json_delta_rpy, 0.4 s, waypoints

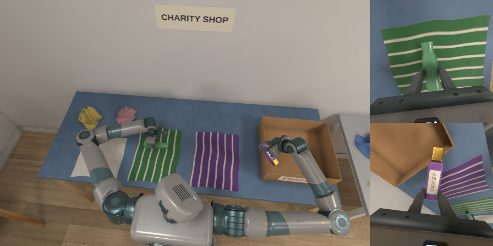R 520 -440 1071, 41 31 -86, -70 71 -7, 40. L 548 211 893, 0 1 -100, -100 0 0, 45. Base. Camera -100 -79 2245, 53 7 -85, 11 -99 -2

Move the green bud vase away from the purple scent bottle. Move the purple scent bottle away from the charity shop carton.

{"right": {"position": {"x": 21.0, "y": 109.0, "z": -105.8}, "rotation": {"roll": -8.1, "pitch": 10.5, "yaw": 13.7}, "grip": 0.28}, "left": {"position": {"x": 0.0, "y": 0.1, "z": 0.6}, "grip": 0.32}}
